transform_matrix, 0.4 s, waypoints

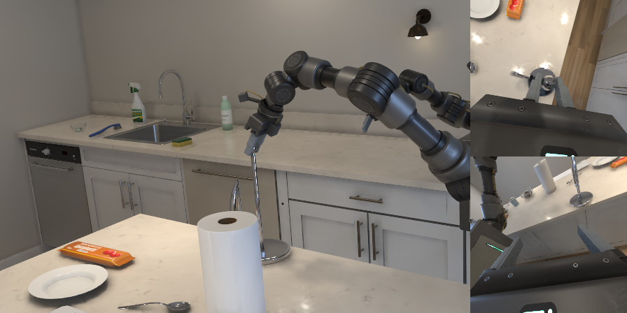R 472 -24 1211, -18 91 -37, 97 9 -24, 110. L 611 486 1240, 52 3 -85, 8 -100 1, 26. Camera -540 1865 1670, 64 -73 -24, -76 -64 -9
right matrix: 0.180 0.967 -0.178 0.472 0.401 0.093 0.911 -0.024 0.898 -0.235 -0.371 1.211; gripper: 0.110
left matrix: 0.849 0.076 0.522 0.611 0.068 -0.997 0.035 0.486 0.524 0.006 -0.852 1.240; gripper: 0.026

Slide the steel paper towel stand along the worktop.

right matrix: 0.178 0.968 -0.178 0.471 0.400 0.094 0.912 -0.025 0.899 -0.233 -0.371 1.212
left matrix: 0.846 0.069 0.528 0.471 0.060 -0.998 0.033 0.482 0.529 0.003 -0.848 1.256; gripper: 0.000
